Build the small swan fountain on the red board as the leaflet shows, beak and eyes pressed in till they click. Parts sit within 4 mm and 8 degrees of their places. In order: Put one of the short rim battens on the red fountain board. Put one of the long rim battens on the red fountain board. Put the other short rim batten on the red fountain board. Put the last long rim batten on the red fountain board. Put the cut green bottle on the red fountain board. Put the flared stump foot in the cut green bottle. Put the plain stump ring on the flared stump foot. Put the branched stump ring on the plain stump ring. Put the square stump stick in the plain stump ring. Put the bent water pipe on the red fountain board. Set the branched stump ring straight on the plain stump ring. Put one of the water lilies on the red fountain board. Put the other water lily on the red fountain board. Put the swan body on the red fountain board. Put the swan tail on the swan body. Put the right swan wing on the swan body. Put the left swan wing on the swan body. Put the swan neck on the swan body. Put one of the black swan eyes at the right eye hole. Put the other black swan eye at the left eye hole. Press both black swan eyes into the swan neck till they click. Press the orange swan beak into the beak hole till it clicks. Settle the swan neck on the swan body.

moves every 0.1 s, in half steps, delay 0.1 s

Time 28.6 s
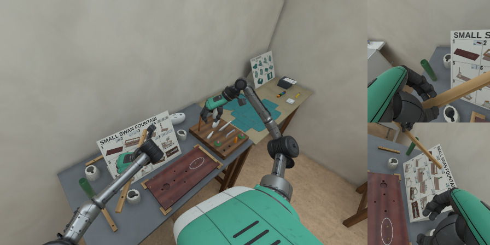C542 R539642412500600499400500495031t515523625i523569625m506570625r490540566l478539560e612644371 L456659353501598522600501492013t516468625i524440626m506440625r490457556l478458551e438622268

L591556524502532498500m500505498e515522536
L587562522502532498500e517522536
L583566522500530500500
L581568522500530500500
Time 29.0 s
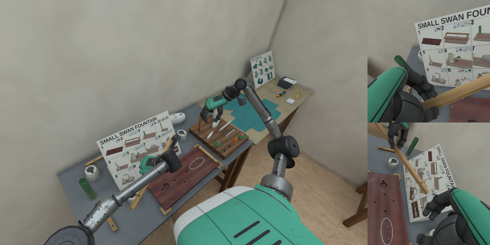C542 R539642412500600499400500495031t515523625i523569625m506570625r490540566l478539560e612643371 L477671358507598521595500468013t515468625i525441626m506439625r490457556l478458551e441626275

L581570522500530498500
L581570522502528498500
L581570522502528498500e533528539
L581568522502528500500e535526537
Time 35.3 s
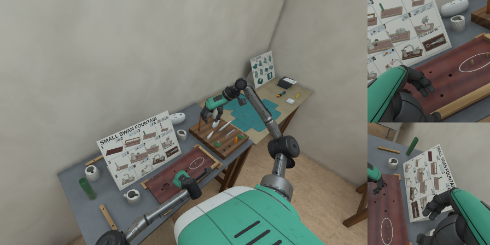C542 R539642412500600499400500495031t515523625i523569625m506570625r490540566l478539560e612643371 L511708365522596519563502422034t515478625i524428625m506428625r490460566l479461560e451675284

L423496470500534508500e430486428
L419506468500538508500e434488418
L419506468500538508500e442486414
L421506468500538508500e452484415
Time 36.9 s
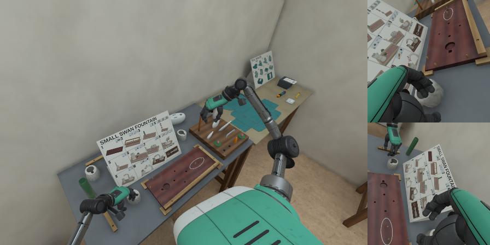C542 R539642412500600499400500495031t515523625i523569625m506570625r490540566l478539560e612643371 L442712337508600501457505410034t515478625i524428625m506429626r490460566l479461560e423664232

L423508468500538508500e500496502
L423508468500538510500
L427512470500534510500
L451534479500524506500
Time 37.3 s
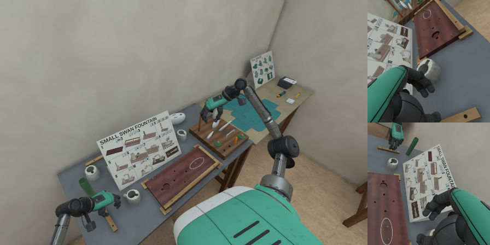C542 R539642412500600499400500495031t515523625i523569625m506570625r490540566l478539560e612643371 L425714330502600501434502425034t515478625i524428625m506429626r490460566l479461560e423664232

L476548493500512502500
L492536498498504502500
hold
hold
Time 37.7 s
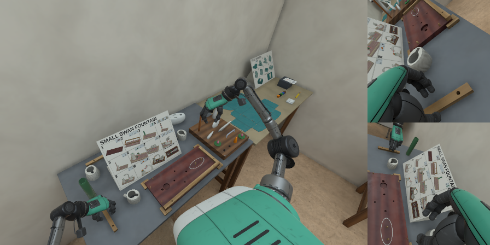C542 R539642412500600499400500495031t515523625i523569625m506570625r490540566l478539560e612643371 L419721329500600500428500431034t515478625i524428625m506429626r490460566l479461560e424667235

hold
L500514500
L500530500
L500536500
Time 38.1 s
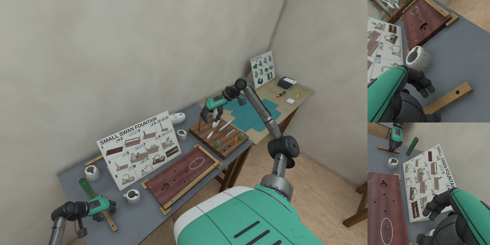C542 R539642412500600499400500495031t515523625i523569625m506570625r490540566l478539560e612643371 L420723329500600500428500431034t515478625i524428625m506429626r490460566l479461560e424667235

L498532500
L500520500
hold
hold
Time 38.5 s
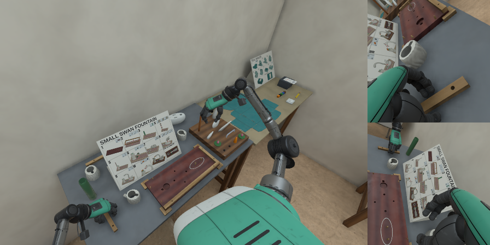C542 R539642412500600499400500495031t515523625i523569625m506570625r490540566l478539560e612643371 L419729329500600500428500431034t515478625i524428625m506429626r490460566l479461560e425670236

Lt501500499
Lt501496499i500502500m500503499
Lt501494500i500504501m500506500
Lt500496500i500504500m500505500
Lt500496500i500505500m500504500
Lt500495500i500507500m500505500
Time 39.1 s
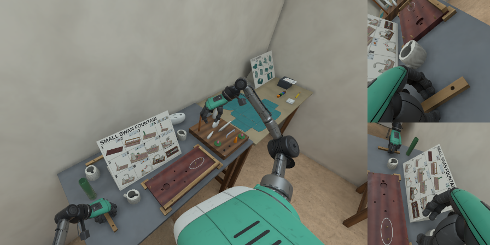C542 R539642412500600499400500495031t515523625i523569625m506570625r490540566l478539560e612643371 L420729329500600500428500431027t515474624i524431626m506433625r490460566l479461560e425670236

Li500505500m500505500
Li500505500m500505500
Lt500495500i500506500m500505500
Lt500494500i500506500m500505500
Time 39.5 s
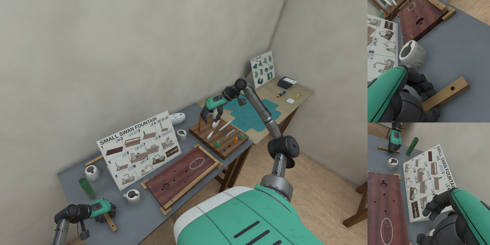C542 R539642412500600499400500495031t515523625i523569625m506570625r490540566l478539560e612643371 L419729329500600500428500431018t515471625i524438626m506439625r490460566l479461560e425670236

Lt500499500i500506500m500501500
Lt500495498i499502499m500502499
L500502500t501489497i499504498m500504498r500500498l500499498
Lt501484495i498505497m500506497r500500497l501500497
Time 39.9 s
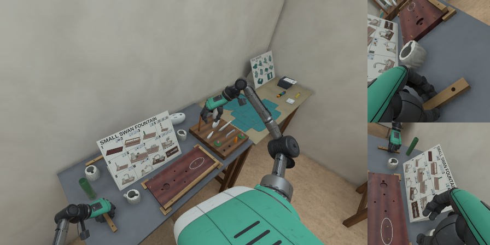C542 R539642412500600499400500495031t515523625i523569625m506570625r490540566l478539560e612643371 L420728329500600500428500431015t515471625i524441626m506441626r490460566l479461560e425670236

Li499506497
Lt501485496i499507498m500507497r500500497l501500497
L500498500r500500497
L502492500l500500498
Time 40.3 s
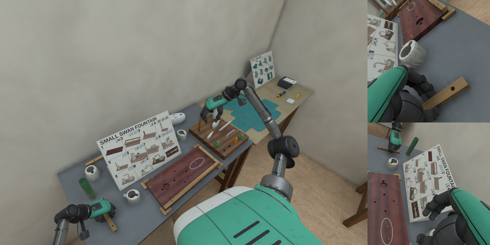C542 R539642412500600499400500495031t515523625i523569625m506570625r490540566l478539560e612643371 L419729329500600500428500431013t515469624i524441625m507441625r490460563l479461557e425670236

L506472504m499507497r500500497l500500498
L514450508e494476496
L534442517r500499497l500499498
L557444528
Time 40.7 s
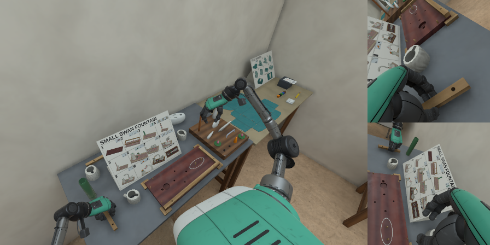C542 R539642412500600499400500495031t515523625i523569625m506570625r490540566l478539560e612643371 L421723329500600500428500431013t515469625i524441626m507441625r490460559l479461554e424668235

L571448538
L573450540r500499498l500499498
L579458542
L581468542e503486538
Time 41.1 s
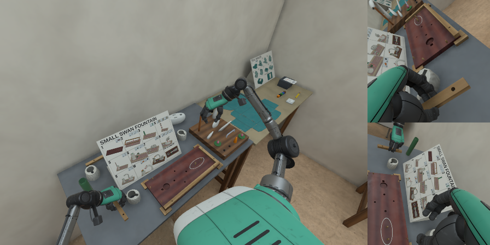C542 R539642412500600499400500495031t515523625i523569625m506570625r490540566l478539560e612643371 L435712337500600500428500431013t515469625i524441626m506441625r490459557l479460552e424665239

L585480544502502500500r499498499l500499500e505488544
L585492546
L587508546500502500500
L585516546500502500500
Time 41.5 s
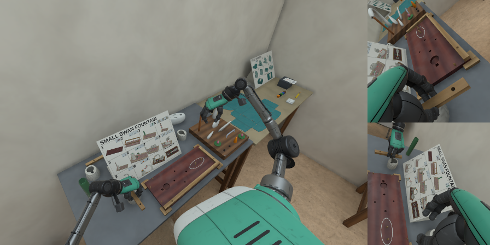C542 R539642412500600499400500495031t515523625i523569625m506570625r490540566l478539560e612643371 L453707346500600501427500432013t515469625i524441626m506441625r490457556l478458551e425663249

L579524542
L571530536502502498500e521510545
L545542523
L518548510
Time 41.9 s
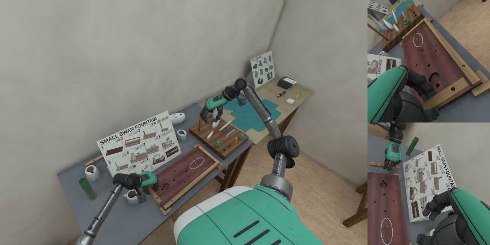C542 R539642412500600499400500495031t515523625i523569625m506570625r490540566l478539560e612643371 L471712356500600500426500433013t515469625i524441626m506441625r490457556l478458551e429665261

L504532500
L500510498
hold
hold
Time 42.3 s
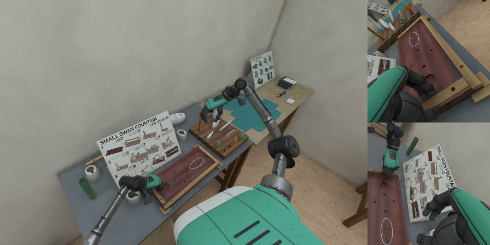C542 R539642412500600499400500495031t515523625i523569625m506570625r490540566l478539560e612643371 L473719357500600501426501433013t515469625i524441626m506441625r490457556l478458551e431668262

Lt502486496l501501501
hold
hold
Ll501501501
hold
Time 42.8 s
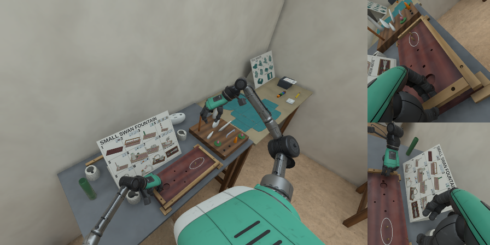C542 R539642412500600499400500495031t515523625i523569625m506570625r490540566l478539560e612643371 L473719357500600501426501433013t516469625i524441626m506441625r490457556l479460552e431668262

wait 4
L500500502500502500500
L500502502500504498500
L500504502
L500506500
L500508500
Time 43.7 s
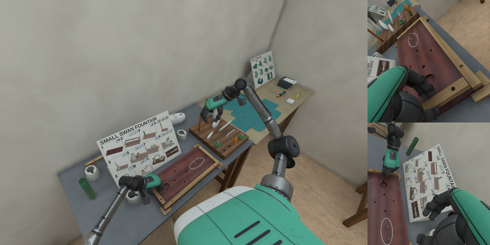C542 R539642412500600499400500495031t515523625i523569625m506570625r490540566l478539560e612643371 L473720357501600501425501434013t516469625i524441626m506441625r490457556l479460552e431669262

L500510500
L500510500
L500512498
L500514498
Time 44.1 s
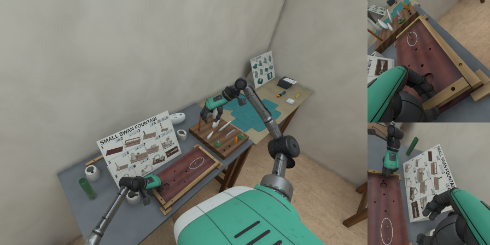C542 R539642412500600499400500495031t515523625i523569625m506570625r490540566l478539560e612643371 L473722357501600501425501434013t516469625i524441626m506441625r490457556l479460552e432670262

L500514500
L500508500
hold
hold
